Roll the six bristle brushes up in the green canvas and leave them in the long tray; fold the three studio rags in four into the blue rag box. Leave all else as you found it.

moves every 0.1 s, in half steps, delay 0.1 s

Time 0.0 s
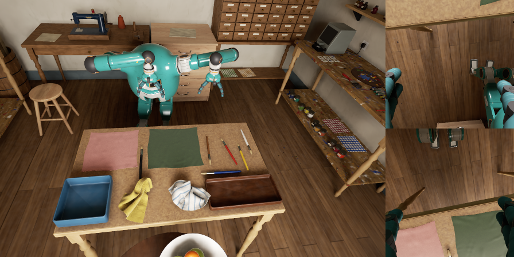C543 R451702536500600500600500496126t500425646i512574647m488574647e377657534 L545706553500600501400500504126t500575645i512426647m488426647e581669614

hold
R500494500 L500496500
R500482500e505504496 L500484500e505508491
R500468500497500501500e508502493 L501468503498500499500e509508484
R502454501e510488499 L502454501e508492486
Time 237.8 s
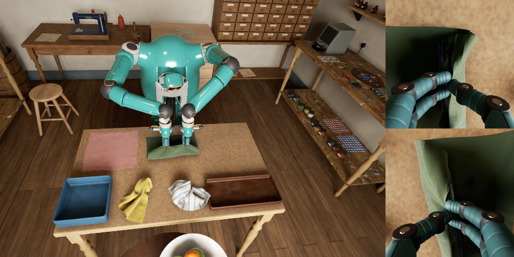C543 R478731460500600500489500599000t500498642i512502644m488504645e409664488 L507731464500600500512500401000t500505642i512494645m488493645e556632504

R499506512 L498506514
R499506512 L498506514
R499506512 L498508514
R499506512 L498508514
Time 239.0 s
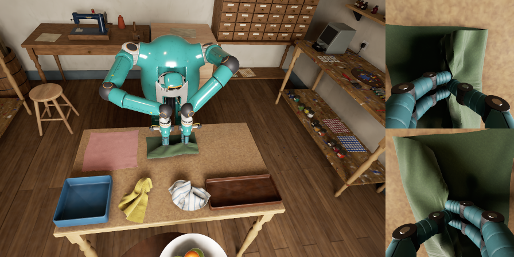C543 R478737466500600500489500599000t500498642i512502644m488504645e407667489 L506736471500600500512500401000t500505642i512494645m488493645e555632504

R500512500 L501512502
R499510502 L502510501
R499508502 L500508500
hold
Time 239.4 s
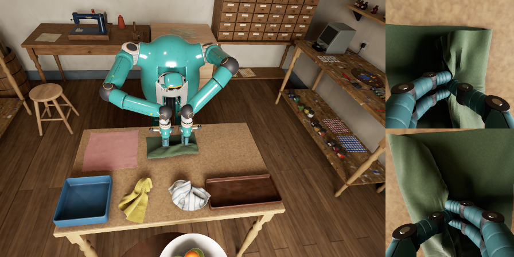C543 R478739466500600500489500599000t500498642i512502644m488504645e407669489 L506739471500600500511500401000t500505642i512494645m488493645e554633504

R500502500 L500502500
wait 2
Rt500504498i500497499m500494498 L499500502t500495498i500505498
R501498502t500498501i500502501m500500499 L499500504t500501500i500501500m500501500
R500498506t500490503i500509502m500507501 L500498506t500507502i500495501m500495501
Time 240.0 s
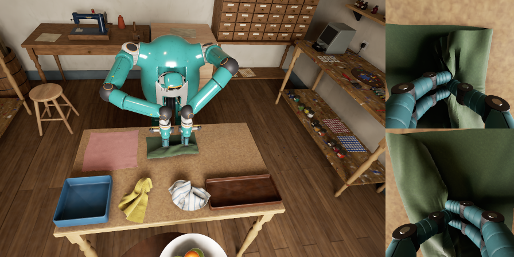C543 R478740466500600500489500599000t500498642i512502644m488504645e407669489 L506739471500600500511500401000t500505643i512493645m488493645e554634504

R498498506t500490503i500509502 L500498506t500510503i500492502m500493502
R498498506t500486503i500512502m500511502 L498498506t500512503i500490502m500490502
R498498508t500493501i500506501m500505501 L498498508t500507502i500494501m500494501
R497494510t500492500i500507500m500507500 L499492510t500506500i500494500m500494500
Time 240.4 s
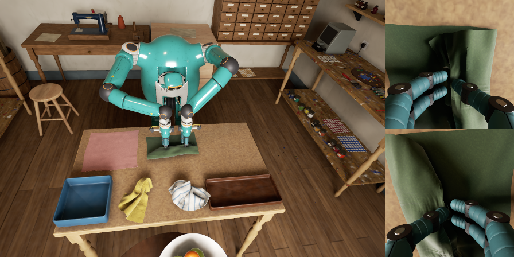C543 R478739468500600500489500599006t500488645i512511646m488511646e407669489 L506739473500600500512500401009t500513645i512487646m488488647e554633504

R497488512t500497500i500504500m500504500 L501486511i500497500
R495482511t500494500i500506500m500506500 L501482513t500505500i500495500m500495500
R494480513t500496500 L500482515
R493482517502500501500t500495500i500506500m500506500 L499482516t500505500i500495500m500495500
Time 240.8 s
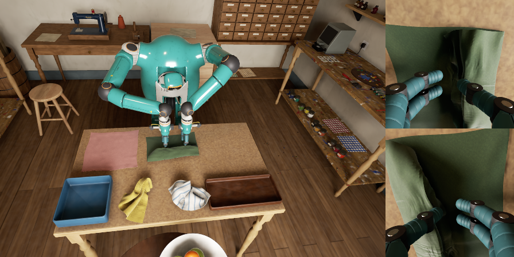C543 R477737470500600499489501599019t500481645i512517647m488517646e405668489 L506736475500600500512500401021t500519645i512482647m488482647e555630505

R491486518i500504500m500504500 L501486519
R488494519t500496500i500505500m500505500 L502494523t500504500i500496500m500496500
R485502525t500496500i500504500m500504500 L502500528t500503500i500496500m500496500
R479506531t500496500i500504500m500504500 L505504535t500504500i500496500m500496500
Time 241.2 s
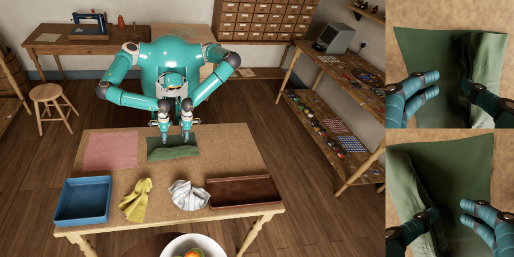C543 R475734474500600500489500599030t500476645i512523647m488523646e402666489 L506734479500600500512500401030t500524645i512477647m488477647e556627506

R474506534t500496500i500504500m500504500 L505508541t500504500i500496500m500496500
R473508536t500497500 L506508545i500497500m500497500
R471510537t500496500i500504500m500504500 L508508546t500504500i500496500m500496500
R471508535 L506508543e496486505
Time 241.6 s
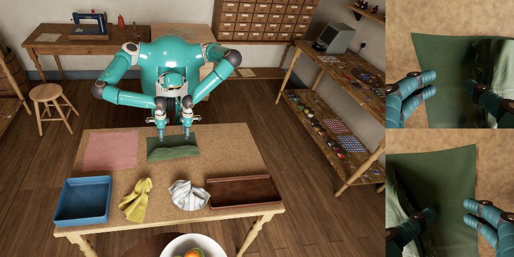C543 R470735481500600500489500599039t500472645i512527647m488527647e396667491 L508735488500600500512500401039t500528646i512473647m488473647e557624507

R474508532t500496500i500504500m500504500 L505508539t500504500i500496500m500496500e493488502
R480508526e481496507 L503506532e495492503
R486506519e486496504 L503506526e498496501
R493500509 L502502513e499496502
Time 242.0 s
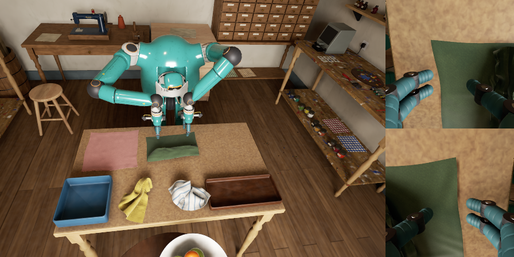C543 R465737488500600500489500599046t500468645i512531647m488531647e391668493 L509737496500600500512500401046t500532646i512469647m488469647e556622508

R496504505 L500504506502502501500e501502498
L500500500
L501500498500500500500
hold
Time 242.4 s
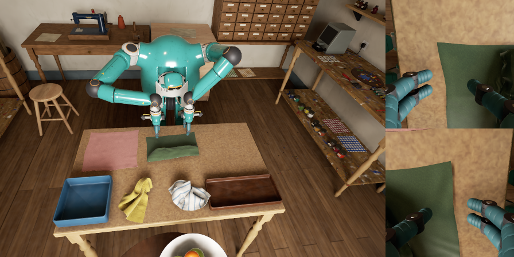C543 R464738489500600500489500599048t500467645i512532647m488532647e389667494 L509737498500600500511500401048t500533646i512468647m488468647e556621508

L500500500
Ri500499500 L500500500m500501500
R501506498t500504499i500497499m500497499 L500506500t500496499i500503499m500503499
R501514496t500503500i500496500m500497500 L500514500t500497500i500504500m500504500
R501520496i500498500m500498500 L500520500i500502500m500502500
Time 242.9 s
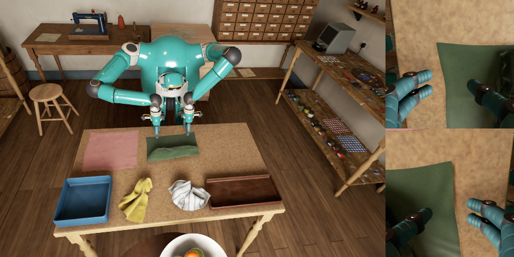C543 R464739489500600500489500599044t500469645i512530646m488530646e390668494 L509738498500600500511500401044t500531645i512470646m488470646e556622508

R501520498t500506499i500495499m500495499 L500520500t500494499i500505499m500505499
R501520498t500501500i500499500m500499500 L500520500t500499500i500501500m500501500
R499518498t500504499i500496499m500497499 L500518500t500495499i500504499m500504499
R501514498t500501501i500498501m500498501 L500516500t500499501i500502501m500502501
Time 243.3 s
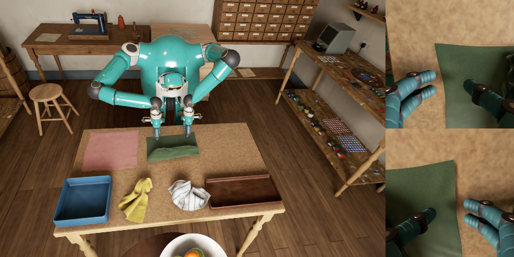C543 R464743488500600500489500599038t500472645i512527646m488528646e390670494 L509742498500600500511500401038t500528645i512473646m488473646e555625507

R501512498t500503500i500498500m500498500 L500512500t500497500i500502500m500502500
R500510500t500507498i500495499m500495499 L500510500t500500501i500501501
R500508500t500501500i500499500m500499500 L500508500
R500506500t500498501 L500506500
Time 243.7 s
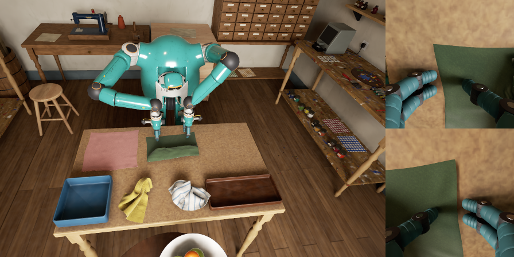C543 R464745488500600500489500599030t500477644i512524646m488524646e390672494 L509745498500600500511500401034t500525645i512475646m488475646e554627506

R500506500i500502501m500501501 L500508500
R500506500
Rt500496502i500502501 Lt500501500
Rt500495502i500503501
Rm500501501 Lt500502500
Rt500497501i500502501 Lt500499500i500502500m500502500
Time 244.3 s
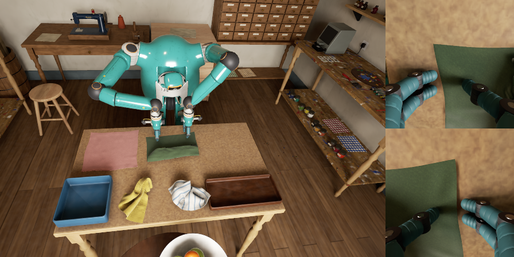C543 R464745488500600500489500599030t500477645i512524646m488524646e390672494 L509745498500600500511500401034t500526645i512475646m488475646e554627506

Rt500502500i500498500m500498500 L501508498t500497500
R499508498t500506499i500495499m500496499 L501508496t500493499i500505499m500505499
R499508496t500510497i500492498m500492498 L500508494t500489497i500508498m500507498
R499508496 Lt500491498
R501506498t500509497i500493498m500493498 L501506498t500489497i500509498m500507498
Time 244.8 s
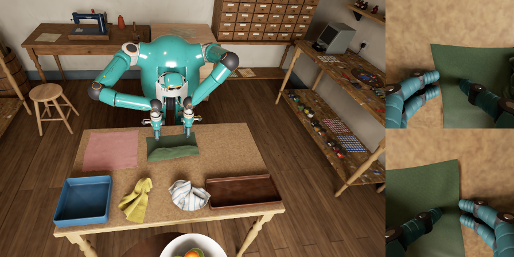C543 R464746487500600500489500599018t500484643i512518645m488519645e391672494 L509745497500600500511500401021t500519643i512480645m488481645e554627505

R501504498t500508498i500494499m500494499 Li500507499m500506499
R499504496i500494499m500495499 L501504498t500493498i500506499
R500502494t500504500m500495500 L501504496t500495499i500505500m500504500
R500502494t500503500i500496500m500496500 L502502494t500496500i500505500m500504500
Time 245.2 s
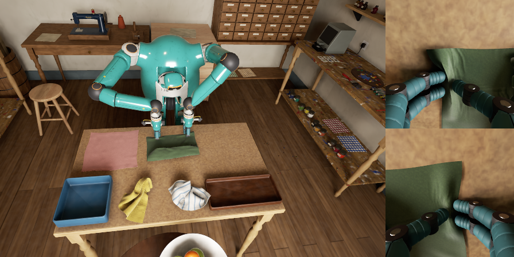C543 R464746487500600500489500599005t500491641i512512643m488513644e391672494 L509745496500600500511500401007t500510641i512487643m488487644e554628505

Rt500503500i500496500m500496500 L502502494t500497500m500504500
R501502496t500504499i500496500m500496500 Lt500497500i500504500m500504500
R501502496t500504499i500496499m500496499 L501502496t500496500i500504500m500504500
R501502496t500504499m500496499 L502502494i500504500
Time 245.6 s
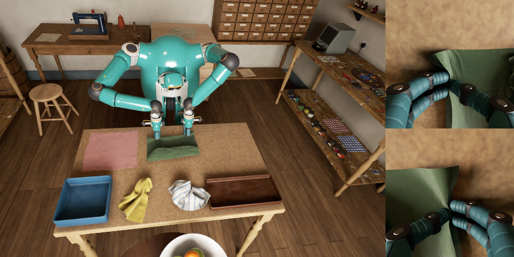C543 R464746486500600500489500599000t500494641i512508644m488510644e391672494 L509745496500600500511500401000t500507641i512491643m488491644e554628505

R501502496i500497500m500496500 L502502494t500496499i500504499m500504499
R501502496 L501504496t500496499i500504499m500504499
R500502494t500503499i500496499 L501504496i500505499m500504499
R500504494t500504499i500496499m500496499 L500504494t500496499
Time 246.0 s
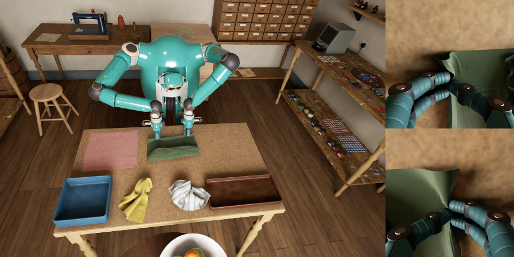C543 R464746486500600500489500599000t500495641i512508644m488508644e391672494 L510745495500600500511500401000t500505642i512492644m488493644e555628505

R500504494i500496499 Lm500504499
Rt500505499i500495499m500496499 L501504496m500505499
Lt500495498i500505499
Rt500505498m500495498
Ri500494498m500494498 Li500506499
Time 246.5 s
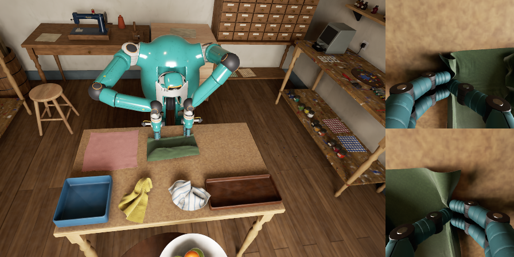C543 R464746485500600500489500599000t500496642i512508645m488508645e391672494 L509745495500600500511500401000t500505642i512493644m488493645e555628505

Rt500506498 Lm500505498
hold
Lt500494498
Ri500493498 Li500506498
Rt500506497 Lm500506498
hold
Rm500493498
Lt500494497
R501504498 L501504496i500507498
R501500496 L501500496
R502496494 L500496494
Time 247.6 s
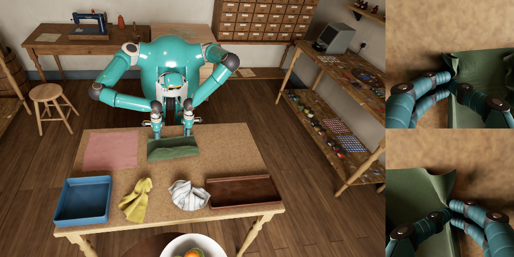C543 R464745485500600500489500599000t500495643i512508645m488508645e391672494 L509745494500600500511500401000t500505643i512493645m488493645e555628505

R502490492t500507497i500493497 L500490494
R504484495 L500484494t500493497
R504482495i500492497 L497482495
R504482493 L498482493m500506498
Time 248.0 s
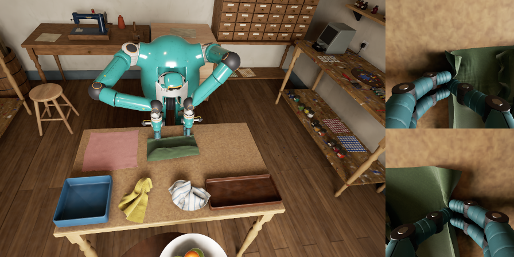C543 R465743484500600500489500599000t500495643i512507645m488508645e392671493 L509742493500600500511500401000t500505643i512494645m488493645e556627506

R503482488m500493497 L499480489
R504478487 L500478485i500507497m500507497
R504476485 L501476482
R506474481 L500474477
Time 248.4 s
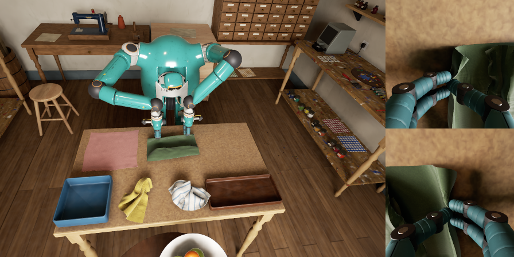C543 R466738481500600500489500599000t500495643i512507645m488507645e392668493 L509738490500600500511500401000t500505643i512494645m488493645e557625507

R504474478 L501472475
R505476476 L501474475
R505480474 L503480476
R505484474 L503484474
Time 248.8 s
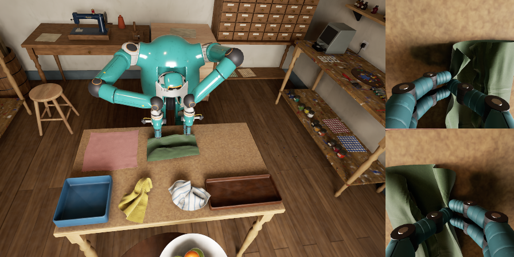C543 R467733476500600500489500599000t500495643i512507645m488507645e393665492 L509732485500600500511500401000t500505643i512494645m488493645e559623508

R503486474 L503488474
R503488474 L504488472
R503492474 L504490472e496500499
R504494472 L504492472
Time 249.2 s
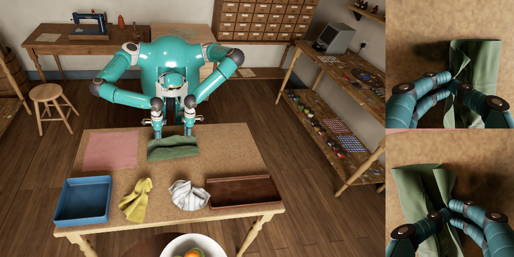C543 R467730470500600500489500599000t500495643i512507645m488507645e395663491 L510729479500600500511500401000t500505643i512494645m488493645e560624508

R504494472 L504494470
R504494470 L504494470
R504494470 L504494470
R504494472498500499500 L504496470
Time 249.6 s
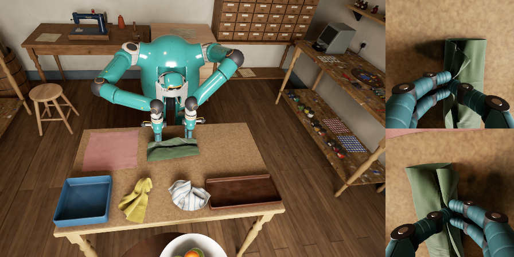C543 R468728464500600501489499599000t500495643i512507645m488507645e398662490 L511727473500600500511500401000t500505643i512494645m488493645e560625508

R504496472 L502498471
R504500472 L504500472
R503502474 L504502472
R504504472 L504504472
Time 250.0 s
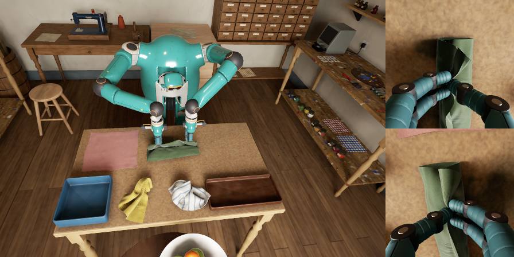C543 R469728458500600500489500599000t500495643i512507645m488507645e400662489 L511727467500600500511500401000t500505643i512494645m488493645e559627507

R504508470 L504508472
R504510470 L503512470
R504512472 L504514470
R504514472 L504516472
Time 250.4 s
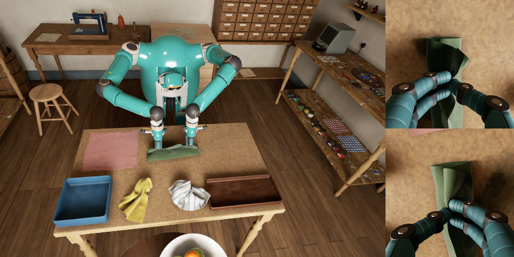C543 R469729452500600500489500599000t500495643i512507645m488507645e404663489 L512729460500600501511501401000t500505643i512494645m488493645e558631505

R503516474e520502497 L503516474
R503516474e518500497 L503516476
R505512476 L503514476
R502512480 L504514480
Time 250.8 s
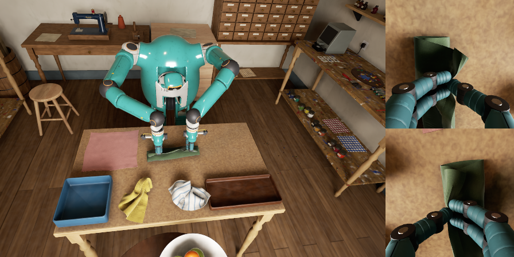C543 R470733446500600500489500599000t500495643i512507645m488507645e408664488 L512732455500600500511500401000t500505643i512494645m488493645e556636503

R502508484 L502508484498500499500
R501506488 L501506488
L502506494
hold
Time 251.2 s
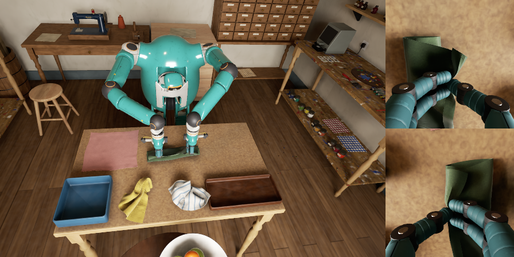C543 R470734443500600500489500599000t500495643i512507645m488507645e411665488 L513734452500600500511500401000t500505643i512494645m488493645e554639502

hold
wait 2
R501504496 L501504496
R501506490 L500506492
R502510486 L501510488
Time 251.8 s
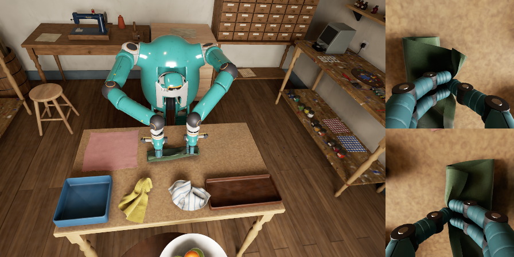C543 R470735443500600500489500599000t500495643i512507645m488507645e411665488 L513734451500600500511500401000t500505643i512494645m488493645e554640502

R501510484 L502510486
R501510484 L502512486
R501510484 L502512486
R502512486 L504512487
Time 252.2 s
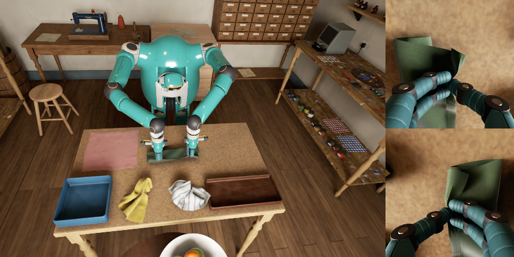C543 R470737440500600500489500599000t500495643i512507645m488507645e414666487 L513736448500600500511500401000t500505643i512494645m488493645e553643501

R501512488 L503512488
R501512490 L503512490
R500512492 L502512494
R500514492 L502512494
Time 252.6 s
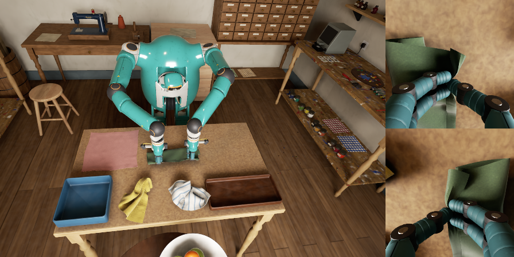C543 R471740437500600500489500599000t500495643i512507645m488507645e417668487 L514739446500600500511500401000t500505643i512494645m488493645e551647501

R500514494 L502512492
R499514496 L502514494
R499512496 L499512496
R501510496 L501510496
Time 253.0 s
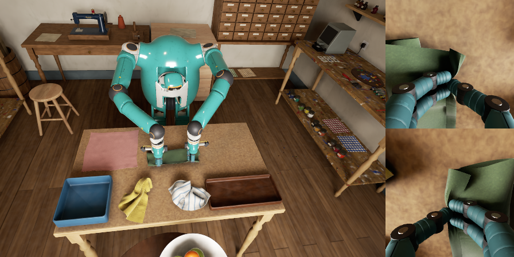C543 R470743435500600500489500599000t500495643i512507645m488507645e419670488 L514742444500600500511500401000t500505643i512494645m488493645e550650500

R501506496 L501508496
hold
hold
R500500500
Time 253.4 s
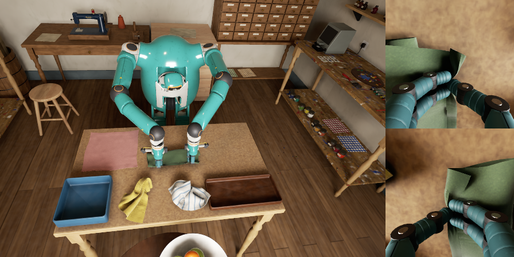C543 R471744435499600500489500599000t500495643i512507645m488507645e420670488 L514743444500600500511500401000t500505643i512494645m488493645e550651500

hold
hold
R501500498 L501500498
R501500496t500503498i500496498m500496498 L501500496t500497498i500504498m500503498
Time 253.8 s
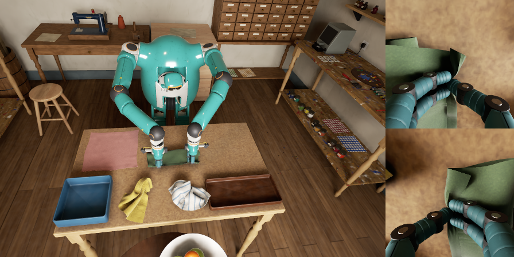C543 R471744435499600500489500599000t500495643i512507645m488507645e420670488 L514743444500600500511500401000t500505643i512494645m488493645e550651500

R502500494t500496501i500502500m500502500 L501500496t500504501i500497500m500497500
R502500494t500491502i500506501m500506501 L500500494t500509502i500493501m500493501
R502498494t500486502i500510501m500510501 Lt500513503i500489502m500489502
Rt500491502i500507501m500506501 L499498498t500509502i500493502m500493502
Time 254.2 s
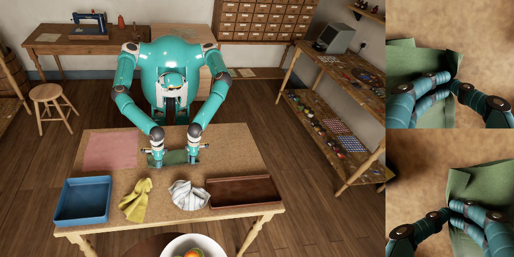C543 R471744434499600500489500599000t500492644i512509645m488509645e421670488 L515743443500600500511500401000t500508644i512492645m488491645e549651500

R500492500t500491501i500508501m500508501 L500490500t500509501i500492501m500492501
R499484502t500496500 L500484500t500504500i500496500m500496500
R501474502t500493500i500507500m500508500 L499476502t500507500i500493500m500493500
R505472506t500497500i500504500m500504500 L497470503t500503500i500497500m500497500
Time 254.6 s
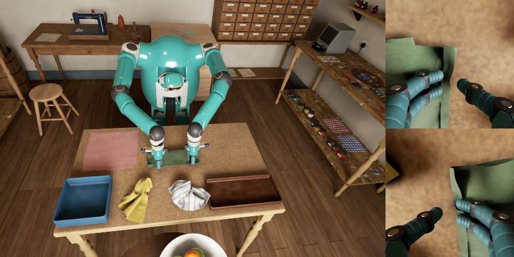C543 R471741434500600500489500599021t500480645i512519647m488518647e421669488 L514741443500600500511500401021t500520646i512482647m488482647e549649500

R505472506t500493500i500507500m500507500 L496470505t500507500i500493500m500493500
R504476507t500496500i500504500m500504500 L496476507t500503500i500496500m500497500
R505484512t500493500i500507500m500507500 L497484510t500507500i500493500m500493500
R508488517t500497500i500503500m500503500 L496488515t500503500i500497500m500497500
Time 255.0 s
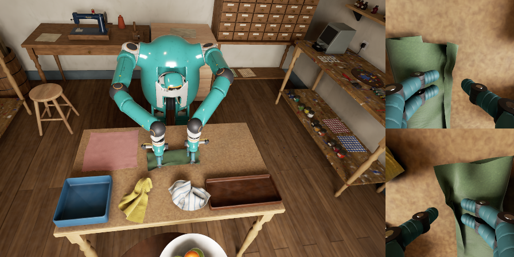C543 R472736435500600500489500599033t500475645i512524647m488524647e419666487 L514736444500600500511500401032t500525646i512476647m488476647e550646501

R509492526t500494500i500507500m500507500 L493492523t500507500i500493500m500493500
R510492532t500497500i500504500m500504500 L492492529t500503500i500497500m500497500
R510494536t500493500i500507500m500507500e483492501 L490492535t500507500i500492500m500492500
R514496539t500496500i500503500m500503500e485492500 L490494537t500503500i500497500m500497500
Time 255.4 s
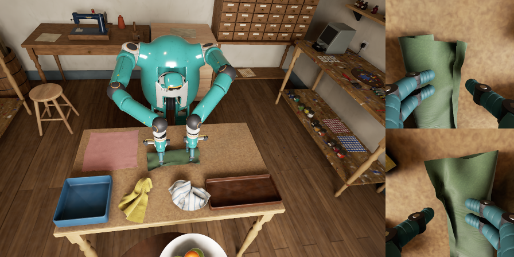C543 R474734441500600500489500599045t500469646i512531647m488531647e416665487 L512733449500600500511500401044t500531646i512470647m488470647e554640502

R512496537t500493500i500507500m500507500e487494501 L490494535t500507500i500492500m500492500
R511498534t500497500i500504500m500504500 L493498533t500503500i500497500m500497500
R509496527t500493500i500507500m500507500 L492494527t500507500i500492500m500492500
R507498521 L494498521
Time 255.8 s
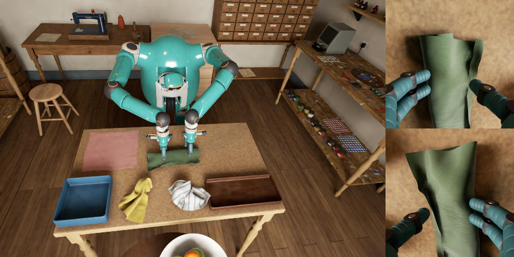C543 R477733448500600500489500599056t500463646i512536647m488536647e414664487 L511732456500600500511500401055t500537646i512464647m488465647e555636503

R503500511 L497500512
R501498504
hold
R500500500
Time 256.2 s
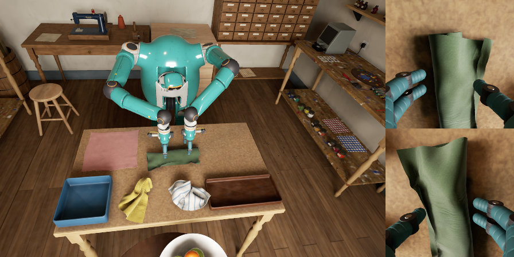C543 R478732451500600500489500599065t500458645i512540647m488540647e413664487 L510732459500600500511500401065t500541646i512459647m488459647e556635504

R500502500t500501500 Li500501500m500501500
R500508500 L500508500
R500514500i500499500m500499500 L500516500t500499500
R501522502 L499522502t500495499i500503499m500503499e493508496
R501524502 L500524500t500498500i500502500m500502500e491510495
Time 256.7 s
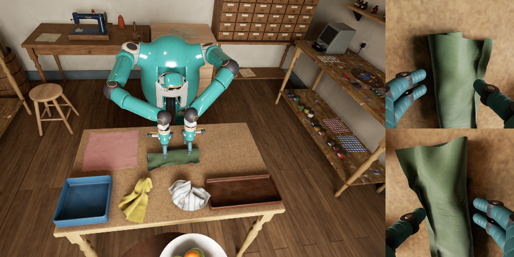C543 R478734451500600500489500599065t500459646i512540647m488540647e413665487 L510734459500600500511500401065t500542646i512460647m488460647e555636503

R499526502t500504500i500497500m500497500 L500526500t500496500i500503500m500503500
R499526502t500502500i500498500m500498500 L500526500t500499500i500501500m500501500
R499528504t500504500i500497500m500497500 L500526500t500501500
R499526502t500501500i500499500m500499500 L500524500t500501500i500501500m500501500
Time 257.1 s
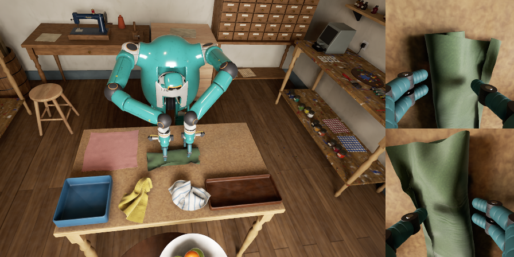C543 R478740451500600500489500599061t500461646i512538647m488538647e413668488 L510739459500600500511500401059t500538645i512462647m488462647e554639502

R499520502m500499500 L500520500
R499514502 L500516500
R500508500 Lt500499500
L500504500
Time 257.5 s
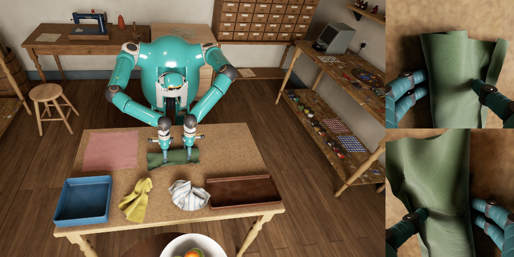C543 R478744452500600500489500599058t500462646i512537647m488537647e414671488 L510744459500600500511500401059t500539645i512463647m488463647e553642502

hold
hold
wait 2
Lt500506502i500495502m500494502
Lt500516503i500487502m500487502
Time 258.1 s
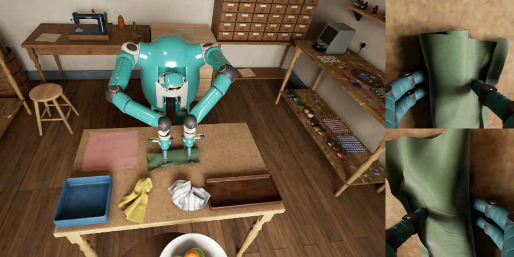C543 R478744452500600499489501599059t500462645i512537647m488537647e414671488 L510744459500600500511500401058t500538645i512463647m488463647e553642502

Lt500529502i500473502m500473502
Lt500531498i500472499m500472499
hold
L500500500t500510498i500487497m500487497
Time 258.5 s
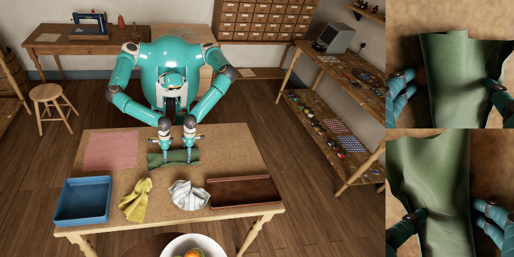C543 R478744452500600499489501599059t500462645i512537647m488537647e414671488 L510744459500600500511500401107t500564648i512440649m488440649e553642502

Lt500504499i500492498m500492498
Lt500502500i500495499m500495499
Lt500503500
Lt500501500
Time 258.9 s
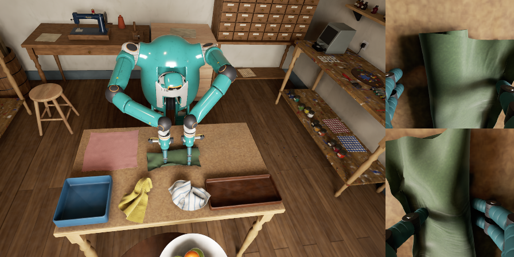C543 R478744452500600499489501599059t500462645i512537647m488537647e414671488 L510744459500600500511500401126t500574646i512427647m488426646e553642502

Rt500496501i500503501m500503501
Rt500488503i500514503m500514503
Rt500473502i500522502m500523502
Rt500469499i500531499m500531499
